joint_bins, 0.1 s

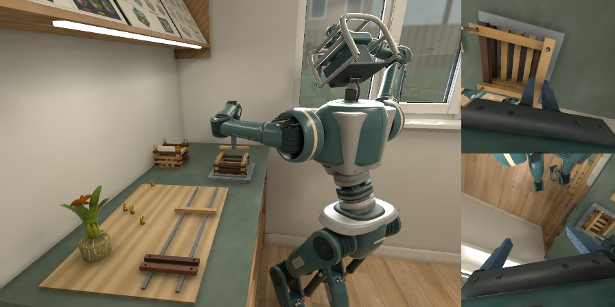R joints 161 39 -113 98 -34 109 -123, 302 -183 457, 0 0 -100, 0 100 0, 110. L joints 88 26 -82 67 -93 98 92, 567 172 129, -5 0 -100, 78 -62 -4, 15. Torso joints 383. Base. Camera -574 776 550, 84 -43 -34, -46 -89 -2

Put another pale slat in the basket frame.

128 128 128 128 128 128 128 255 126 130 127 133 125 124 130 0 128 128 128 128
